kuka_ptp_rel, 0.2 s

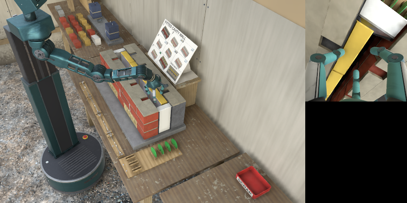R joints -36 60 47 27 -69 143, 569 432 1027, 3 11 -99, -30 -95 -11, 77, tips 0 -42 152, 43 25 153, -43 25 153. Torso joints 711. Base. Camera 1514 -551 2245, -51 52 -68, 71 70 0

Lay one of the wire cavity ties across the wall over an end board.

PTP_REL {A1 -0.13, A2 1.62, A3 1.03, A4 -0.49, A5 -2.31, A6 1.40}
GRIP(78.0)
